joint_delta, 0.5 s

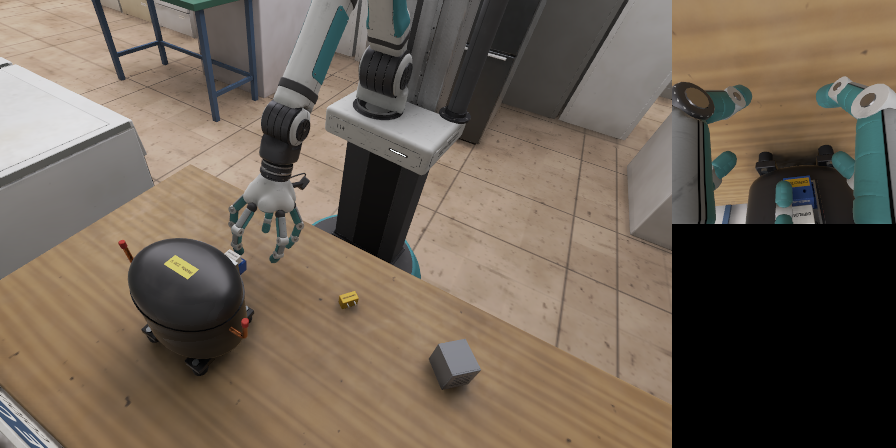R joints -4 18 123 0 19 -28, 578 40 71, 34 2 -94, 79 54 30, 99, tips 0 -58 147, 55 -18 147, 34 47 146, -34 47 147, -54 -18 147. Torso joints 608. Base. Camera 925 414 635, -61 -35 -71, -58 81 9

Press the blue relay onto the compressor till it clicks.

R497523472513505391515t500491500i508497500m504507500r494507500l491497500
